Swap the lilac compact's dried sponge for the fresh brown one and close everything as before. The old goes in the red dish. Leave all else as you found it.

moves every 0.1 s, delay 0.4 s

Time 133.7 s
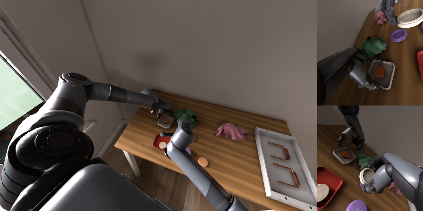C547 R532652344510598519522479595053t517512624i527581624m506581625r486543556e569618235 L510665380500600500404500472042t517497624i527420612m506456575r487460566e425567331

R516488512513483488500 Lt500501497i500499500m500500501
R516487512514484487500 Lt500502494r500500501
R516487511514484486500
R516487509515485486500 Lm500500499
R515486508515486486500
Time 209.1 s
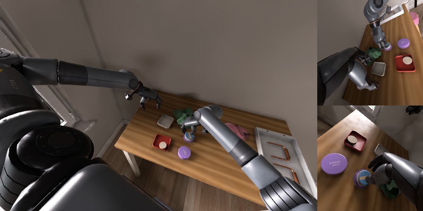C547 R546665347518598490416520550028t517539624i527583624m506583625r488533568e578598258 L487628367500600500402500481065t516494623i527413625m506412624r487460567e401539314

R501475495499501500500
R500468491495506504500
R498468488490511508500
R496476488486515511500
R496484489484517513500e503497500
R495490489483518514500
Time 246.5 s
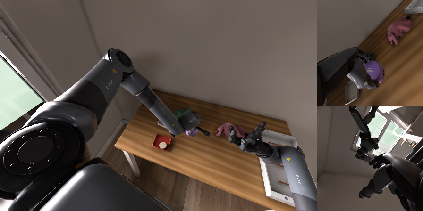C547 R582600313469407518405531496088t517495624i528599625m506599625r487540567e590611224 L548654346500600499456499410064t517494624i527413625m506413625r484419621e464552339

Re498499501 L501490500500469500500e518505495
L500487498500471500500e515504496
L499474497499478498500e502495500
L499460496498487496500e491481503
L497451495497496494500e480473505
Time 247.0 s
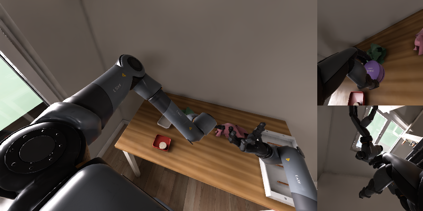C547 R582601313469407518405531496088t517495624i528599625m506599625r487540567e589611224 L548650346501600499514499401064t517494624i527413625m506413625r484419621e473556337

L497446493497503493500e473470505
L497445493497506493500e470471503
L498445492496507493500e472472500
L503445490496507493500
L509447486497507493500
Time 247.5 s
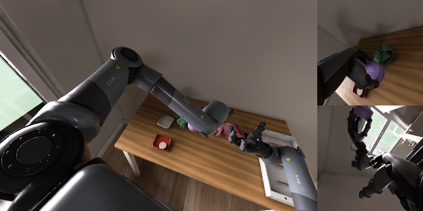C547 R582600313469407518405531496088t517495624i528599625m506599625r487540567e589611224 L547629343510599496533493406064t517494624i527413625m506413625r484419621e467546338

L518453481497506494500
L526459477497506494500
L533467473498505494500e522487495
L538474471498504495500e530489494
L540479470498504496500e534492493
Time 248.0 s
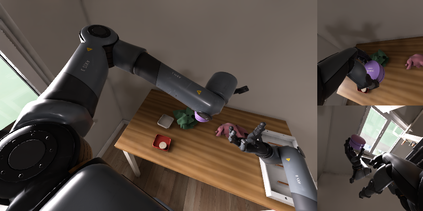C547 R582600313469407518405531496088t517495624i528599625m506599625r487540567e590611224 L551600336522597488520484403064t517494624i527413625m506413625r484419621e457534337

L539482470498504496500e534495492
L531485476499502497500
L522490484499501497500
L511495492
L503498498500501499500
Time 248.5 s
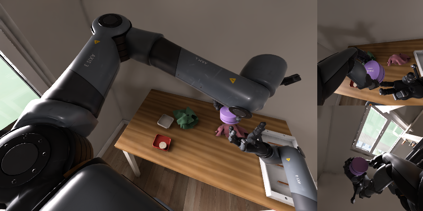C547 R582600313469407518405531496088t517495624i528599625m506599625r487540567e589611224 L570586321529594483510479403064t517494624i527413625m506413625r484419621e472529334

hold
L499499500
hold
hold
L500500500
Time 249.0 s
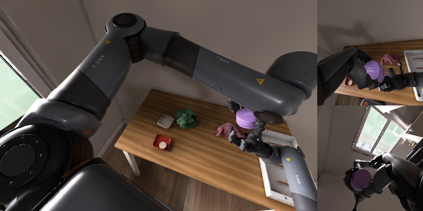C547 R582600313469407518405531496088t517495624i528599625m506599625r487540567e589611224 L576584316531593482508478403064t517494624i527413625m506413625r484419621e478528332

L500501500
L501505498499500501500
L501510495498501503500
L502512494498501503500
L503512495498501502500
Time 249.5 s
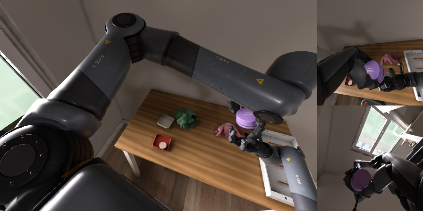C547 R582600313469407518405531496088t517495624i528599625m506599625r487540567e589611224 L576584316531593482508478403064t517494624i527413625m506413625r484419621e478528332

L503510497
L503508498
L501505499
hold
hold
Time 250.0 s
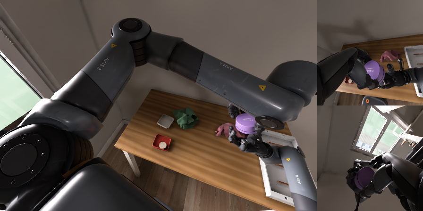C547 R582600313469407518405531496088t517495624i528599625m506599625r487540567e589611224 L577590313527594478508475403064t517494624i527413625m506413625r484419621e481531332

hold
Rt500505500i500495500m500495500 Lt503459492i499523497m499514498
Lt505447485i498531495m499519497
Rt500505500i500495500m500495500 Lt506446484i498532495m499519497
Rt500504500i500495500m500495500 Lt507444482i498534493m499522496r500503500
Rt500505500i500495500m500495500 Lm499523496
Ri500495500m500495500 Lm499523496
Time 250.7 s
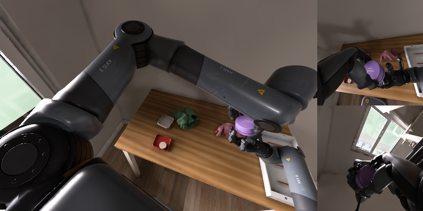C547 R582600313469407518405531496081t517498624i528595625m506596625r487540567e589611224 L578591313527594478508475403063t516493624i527413625m506413625r484419621e482532332

Rt500505500i500501500m500500499
Rt500504500m500501500
Rt500504500
Rt499504500
Rt499504500
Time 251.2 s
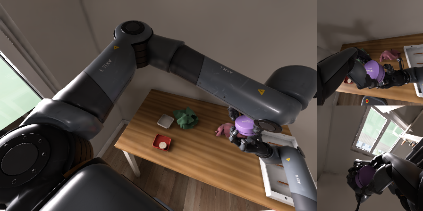C547 R582600313469407518405531496070t517504624i528591625m506591625r487540567e589611224 L578591313527594478508475403063t516492624i527413625m506412625r485421621e482532332

Rt499500500i500499500
Rt501520498i499489500m500489499r500500498
Rt503540491i498478500m500478497r500500497
Rt506554482i498470498m500471494
Rr500500497 Lt509445481i497535493m499523495
Rt506554480i498469496m500470493r500500497
L500499500
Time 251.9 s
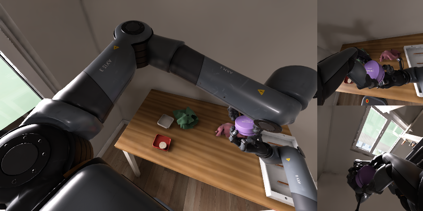C547 R582600313469407518405531496064t517510624i528591625m506591624r487540565e589611224 L578591313527594478508475403063t515492624i527413625m506412625r485421621e481532332

Rr500500497
hold
L500499500501503499500
Rm500470493r500501497 L500499500503508498500
L500499500505514497500e490497503
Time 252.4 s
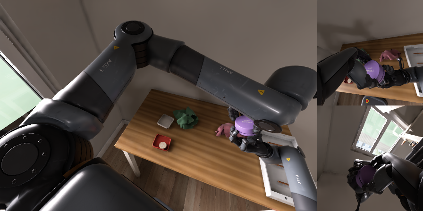C547 R582600313469407518405531496062t516511624i528590625m506590624r487540561e589611224 L578591313527594478508475403063t517492624i527413625m506412625r485421621e482532332

L501499501507521496500
L501498501509526495500
Rt508555479r500501499 L501499501510529494500
L501499501510531494500e475503507
L501499501510531494500
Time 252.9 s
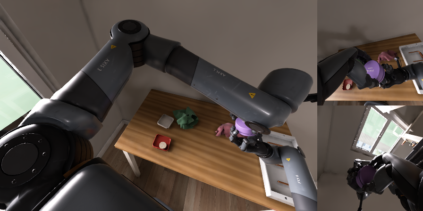C547 R582600313469407518405531496062t515511624i527589625m506590624r487541557e589611224 L578591313526594479487482403063t517492624i527413625m506412625r485421621e478531333

L501498500510531493500
L501499500510532493500e477505504
L501499500510532493500
L502498500510531493500
L502499500510531494500
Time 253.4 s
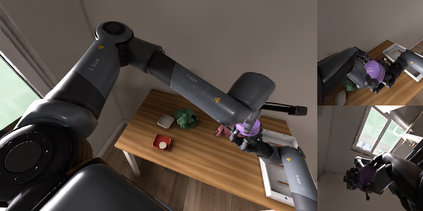C547 R582600313469407518405530496063t516510624i527589625m506589624r486542556e589611224 L578591313525595482436503424063t517492624i527413625m506413625r485421621e465534337

L502498499510532494500e489492499
L501498499510532493500
Rt510556479 L501498498510532493500e503470492
L501498498509529494500
L503498497507523495500
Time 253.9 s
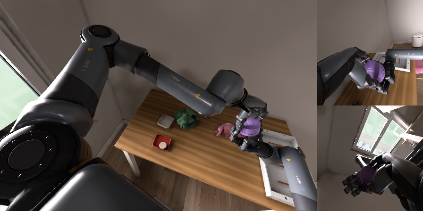C547 R582600313470406518405530496063t515510624i527588625m506589624r486542556e589611224 L578591312526595485406522474063t518493624i527414625m506413625r485421621e456534337

L504497498506518496500
L503495499506516496500t505444481i498533493m499520496e533452467
L503495499507520495500e529472475
Ri498472497m500473494 L501496499509527495500e527488484
L501497500510531494500e521501495
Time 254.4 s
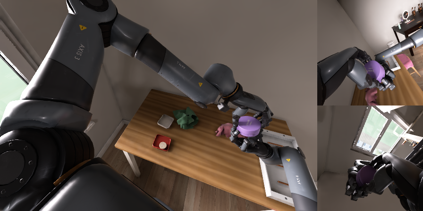C547 R582600312470406518405530496062t517509624i527588625m506589624r486542556e589611223 L578592312529595486408531523063t518494624i527414625m506414625r485421621e464511328

L501498499510532494500e514513505
L501498498510532494500e511520510
L501497498510531494500e510523511
L501497498509530494500e512522509
L501498498508528495500
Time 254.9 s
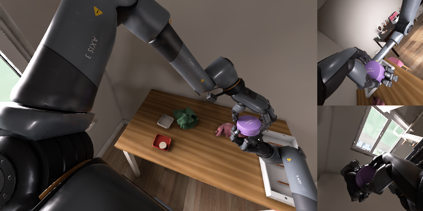C547 R582599312470406518405530496062t517509624i527588625m506588624r486542556e590611224 L578592312531594487433531568063t518494624i527415625m506414625r485421621e476507323

L501498498507524495500
L502497497506520496500
L502497497505517497500
L502497497504514497500e507510501
L501497498503510497500
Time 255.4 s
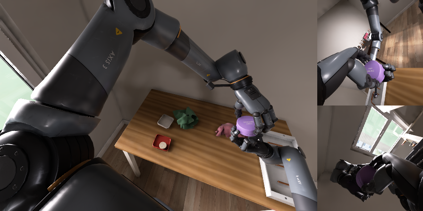C547 R582600312469406518405530496062t517509624i527588625m506588624r486542556e589611223 L578592312534593486480521596063t518494624i527414624m506414625r485421621e482516325

L501497499501506498500
L502497498501504499500
L502497497t503443481m499520496
hold
hold
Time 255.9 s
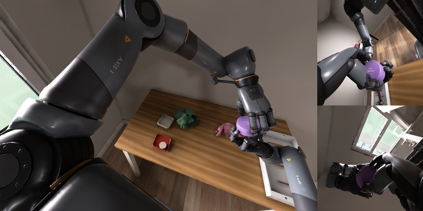C547 R582599312469406518405530496062t516509624i527588625m506588624r486542556e589611223 L578592312534593485502515599063t519493624i527414624m506414625r485421621e486519325

Rt509556479 L502497498499500499500t503447485i498530495m499518497
Rt508551483i498476497m499476495 Lt501475497i499514499m500508499
Rt508548486i498478498m499478496 L502497498t501500500i500499500m500501500
Rt507546487i498479498m499479496 Lt500501500m500499500r500499500
Rt506544489i498480499m499480497 Lt500501500i500498500m500498500r500498500
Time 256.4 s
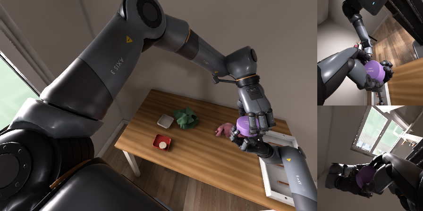C547 R582599312469406518405530496062t516509624i527588625m506588624r486542556e589611224 L578592312534593486503514599063t518493624i527414624m506414625r485421621e486519325

Rt505543489i498480499m499481497 Lt499500500i500498500m500497500r500497500
Rt505542490i498481499m499481497 Lt499501500i500496500m500495500r500495500
Rt505541490m499481497 Lt498507499i501491500m500491499r499489500
Rt504540490m499481497 Lt498510499i501487500m500487499r499484500
Rm499482497 Lt498510499i501489500m500488499r499485500
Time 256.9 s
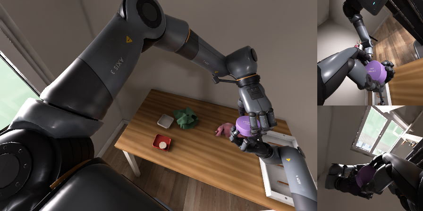C547 R582600312469407518405531496063t518509624i527589625m506589624r486542556e589611224 L578591312535593485503515599070t519498623i527412625m506412625r484420621e486519325

Rt502539491m499482497 Lt499504500i500495500m500494500
Rm499482497 Lt500499501i500501500m500499500
Lt500496501i500504500m500503500
L499500500499496501500
L500500500497491502500
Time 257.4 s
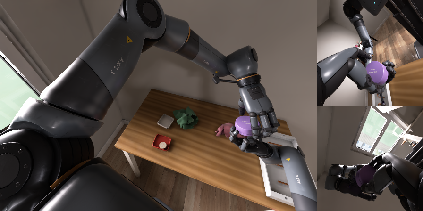C547 R582600313469407518405531496063t520510624i527589625m506589624r486542556e589611224 L578591312535593485504515599096t517510622i529398625m506398624r483402621e486519325

L500500500494484503500
L500500500492478504500
L500499500491473505500
L500499500490470505500
Rt501539491i499481499 L500499500490469505500
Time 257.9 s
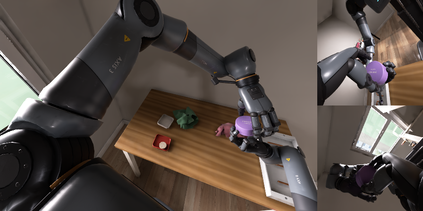C547 R582600313469407518405531496063t519510624i527589625m506589624r486542556e589611224 L578591312534593485490519598088t517506623i528402625m506400624r483401621e483519326

L500500500490469506500
L500500501491472505500
L500500501492476504500
L500500500494482503500
L500500500496488502500
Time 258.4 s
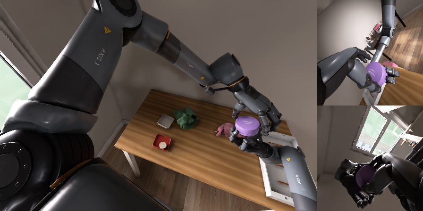C547 R582600313469407518405531496063t517510624i527589625m506589624r486542556e590611224 L579591312531594487438531572088t517506623i528402625m506400624r483401621e472516329

L500500500498493501500
hold
hold
Rt505540490i499480499m499480497 Lt500498500i500502500m500501500r500501500
Rt507553482i498472497m500473495 Lt500494500i499506500m500505500r500505500
